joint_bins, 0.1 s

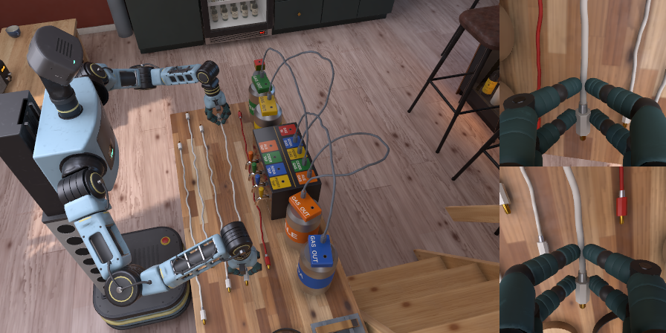R joints 19 56 -5 97 63 -102 19, 466 -416 109, 9 10 -99, 99 -15 8, 1, tips 19 -10 129, 19 8 129, -19 12 130, -19 -13 130. L joints 39 42 -34 103 58 -103 40, 495 230 110, 10 -10 -99, -99 -6 -10, 2, tips 18 9 129, 19 -9 129, -19 -12 130, -19 13 130. Torso joints 697. Base. Camera 399 -929 1206, 11 63 -77, 98 -21 -3

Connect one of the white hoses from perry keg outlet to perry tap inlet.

120 128 144 138 137 134 143 0 128 128 128 128 128 128 128 128 128 128 128 128 123 132 142 142 131 132 145 0 128 128 128 128 128 128 128 128 128 128 128 128 128 128 128 128
